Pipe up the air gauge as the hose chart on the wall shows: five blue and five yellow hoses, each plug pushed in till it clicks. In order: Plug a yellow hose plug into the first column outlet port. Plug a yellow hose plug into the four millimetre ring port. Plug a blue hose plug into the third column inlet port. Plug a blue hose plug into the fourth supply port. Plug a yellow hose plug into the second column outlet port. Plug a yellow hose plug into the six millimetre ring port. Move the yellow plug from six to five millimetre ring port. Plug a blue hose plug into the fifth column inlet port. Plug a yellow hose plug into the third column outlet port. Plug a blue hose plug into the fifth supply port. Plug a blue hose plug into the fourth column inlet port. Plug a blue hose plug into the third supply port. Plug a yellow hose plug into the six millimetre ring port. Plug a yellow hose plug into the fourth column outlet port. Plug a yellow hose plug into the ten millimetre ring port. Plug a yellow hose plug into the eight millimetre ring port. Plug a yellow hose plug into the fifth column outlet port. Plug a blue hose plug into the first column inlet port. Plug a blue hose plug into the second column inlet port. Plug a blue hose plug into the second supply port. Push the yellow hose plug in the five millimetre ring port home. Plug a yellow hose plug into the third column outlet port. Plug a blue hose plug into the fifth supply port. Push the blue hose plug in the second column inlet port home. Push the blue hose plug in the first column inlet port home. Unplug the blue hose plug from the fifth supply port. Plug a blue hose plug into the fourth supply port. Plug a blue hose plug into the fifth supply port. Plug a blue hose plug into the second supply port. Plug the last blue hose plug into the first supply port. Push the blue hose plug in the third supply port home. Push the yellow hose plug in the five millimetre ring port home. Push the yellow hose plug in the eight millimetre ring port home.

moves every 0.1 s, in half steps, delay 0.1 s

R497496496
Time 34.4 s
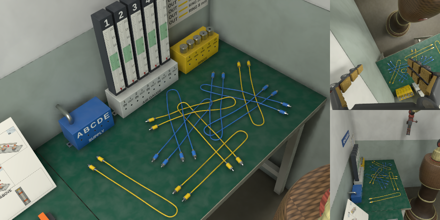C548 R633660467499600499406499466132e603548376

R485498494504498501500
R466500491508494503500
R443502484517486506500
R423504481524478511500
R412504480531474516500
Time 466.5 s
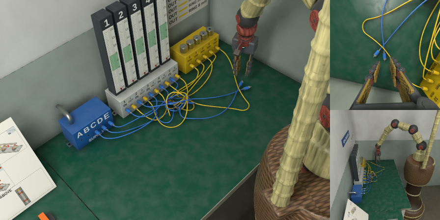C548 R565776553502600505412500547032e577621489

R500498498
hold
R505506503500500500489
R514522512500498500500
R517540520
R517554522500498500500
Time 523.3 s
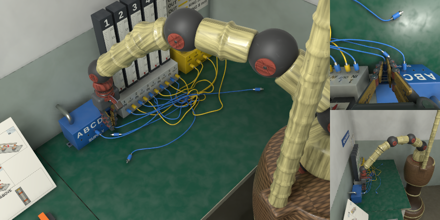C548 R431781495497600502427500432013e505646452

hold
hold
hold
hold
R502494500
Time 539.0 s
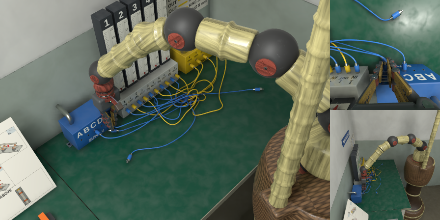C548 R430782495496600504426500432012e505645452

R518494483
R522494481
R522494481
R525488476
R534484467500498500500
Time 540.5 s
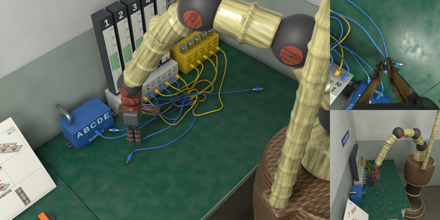C548 R456779472494600501496500400012e515624443

R544502470500438498500
R544504470500440500500
R544508468500442500500
R544512468500444498500
R542522470500450498500
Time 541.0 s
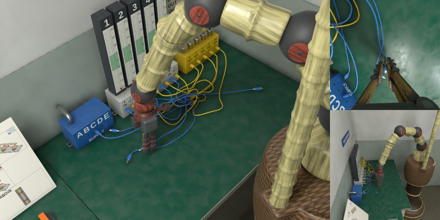C548 R467781464495600498551500414012e518621441

R535530477498460500500
R522536485498478500500
R509532495
R506518497
hold
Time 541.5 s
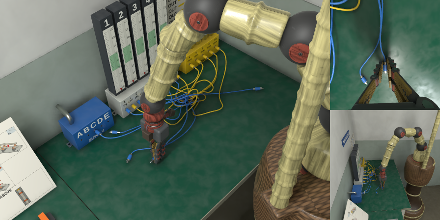C548 R474790459497600495574499432012e517626441

R502496500
hold
hold
R502496500502500500514
hold
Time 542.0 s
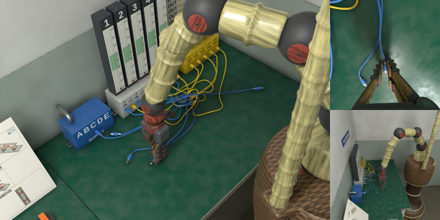C548 R474790459497600495573499432012e517626442

hold
hold
hold
hold
hold
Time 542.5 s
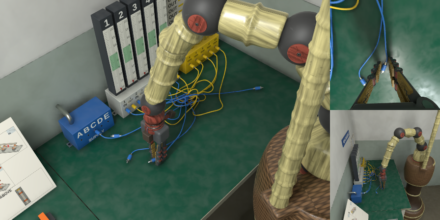C548 R474790459497600496573500432026e517626441

hold
hold
hold
hold
hold
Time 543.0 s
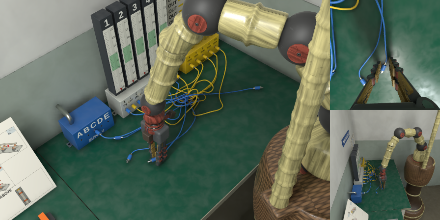C548 R474790459497600496573500432026e517626441

hold
hold
hold
hold
hold
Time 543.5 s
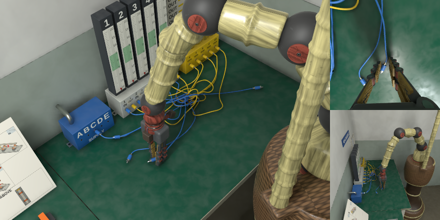C548 R474790459497600496573499432026e517626441

hold
hold
hold
hold
hold
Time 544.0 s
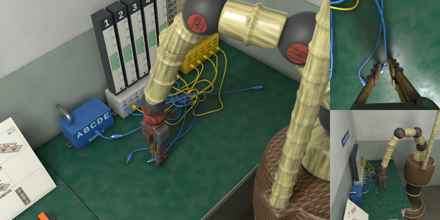C548 R474790459497600496573499432026e517626441

hold
hold
hold
hold
hold
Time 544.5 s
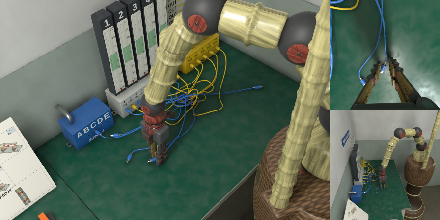C548 R474790459497600496573499432026e517626441

hold
hold
hold
hold
hold
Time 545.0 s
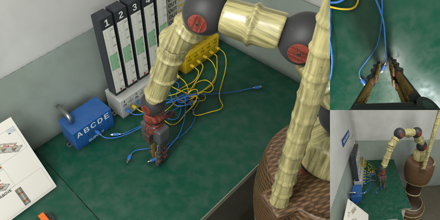C548 R474790459497600496573499432026e517626441

hold
hold
hold
hold
hold
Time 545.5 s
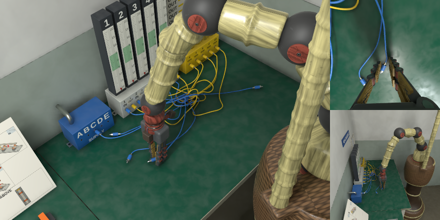C548 R474790459497600496573499432026e517626441

hold
hold
hold
hold
R498474500
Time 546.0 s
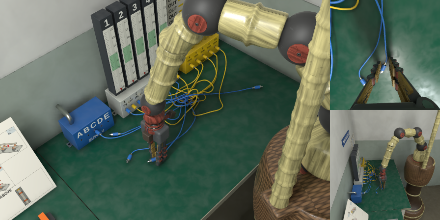C548 R474790459497600496573500432026e517626441

R494450503500500502506
R487430508500504502500
R483424510498512500500
R465424521500526500500
R450432529500536500500
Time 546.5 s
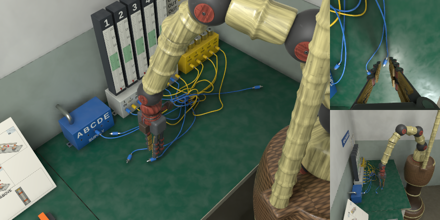C548 R471778461496600496570500429026e521617440

R438450535500542498500
R433466540500544498500
R429482540500546500500
R429490540500546502500
R429496542500544502500
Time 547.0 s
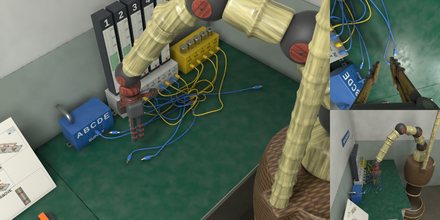C548 R454766471496600498538500408032e518617441

R427498543500540502500
R431502540500532502500
R438506535500522502500
R457514524500512502500
R478520513
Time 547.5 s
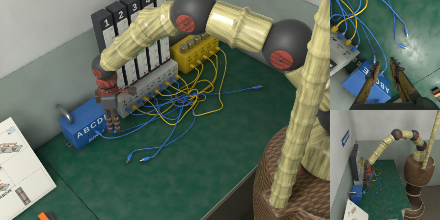C548 R435768482496600499506499400032e510630446

R493512505
R500500500
hold
hold
hold
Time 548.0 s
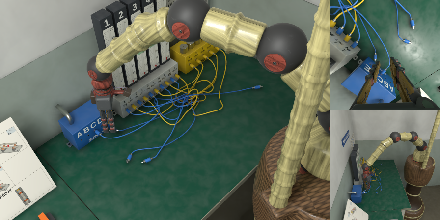C548 R431771484495600499504499400032e508635447

hold
hold
hold
hold
hold
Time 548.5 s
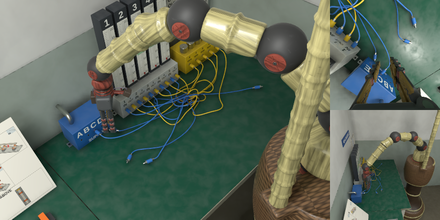C548 R431771484495600499504499400032e508635447

hold
hold
hold
hold
hold
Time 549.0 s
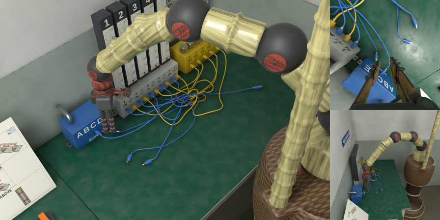C548 R431771484495600499504499400032e508635447

hold
hold
R512496510502506500500
R521496521502514500500
R519496518500528500500
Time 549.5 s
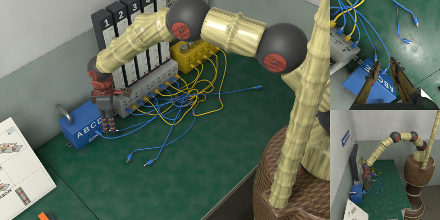C548 R432771485495600500502500400032e508634447

R509494507498544502500
R502494502500560502500
R504494499500570500500
R504496499500576500500
R504496501500578500500
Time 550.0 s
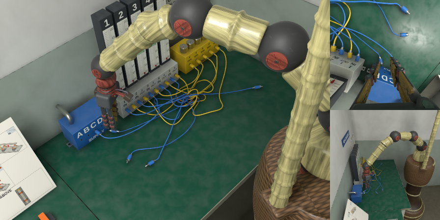C548 R434771488495600502458500409032e509633448

R504496501500578500500
R504494501500578500500
R504494499500578500500
R504496499500576502500
R504496499500576502500
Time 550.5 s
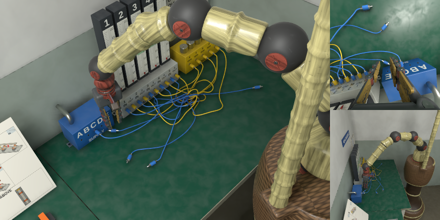C548 R435771488498600505408500461032e508634447

R504496501500578500500
R504496501500578500500
R506498499500578500500
R504496499500578500500
R504494499500576500500
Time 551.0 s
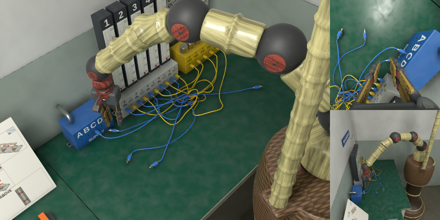C548 R435771489502600505405500532032e507636447

R504496499500576502500
R506496501500578502500
R506496501500578500500
R504496499500576500500
R504496499498570502500
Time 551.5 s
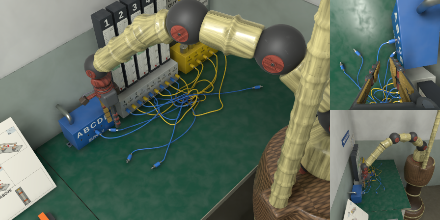C548 R435771489505600503451500587032e507638448

R504496501500564502500
R504494501500552500500
R504496501500540500500
R509496509500526502500
R516496514500516500500
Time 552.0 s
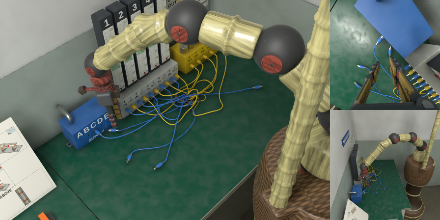C548 R436771490506600500503500600032e507639449

R514494510
hold
Re490506503
hold
hold
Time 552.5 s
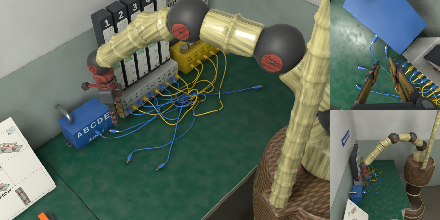C548 R438771492506600499510500599032e508638451

hold
hold
hold
hold
hold
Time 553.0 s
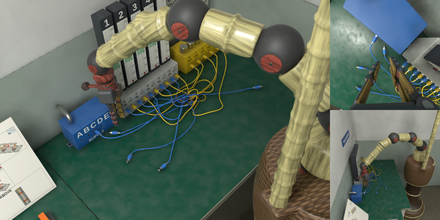C548 R438771492506600499510500599032e508638451

hold
hold
hold
hold
hold
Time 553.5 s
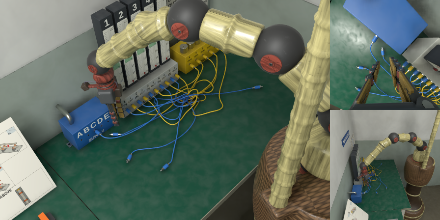C548 R438771492506600499510500599032e508638451

hold
R488496486
R474496473500496502500
R476496473500478502500
R487496482500460500500
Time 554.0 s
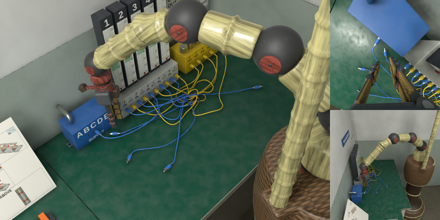C548 R434771489505600499509500600032e506639449

R492494487500452500500
R490496487500454502500
R485496482500470502500
R481496478500488500500
R486496484
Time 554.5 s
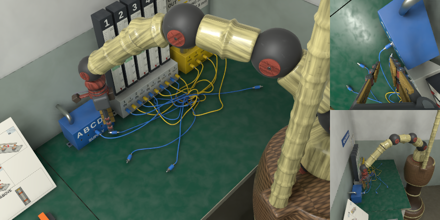C548 R430771485505600501473500596032e504640446

hold
R504496497500500502500
hold
hold
hold
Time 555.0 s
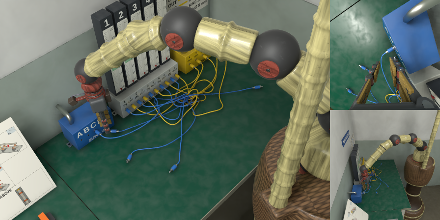C548 R428771483504600501471500596032e503640445

hold
hold
hold
hold
R504496487500498500500
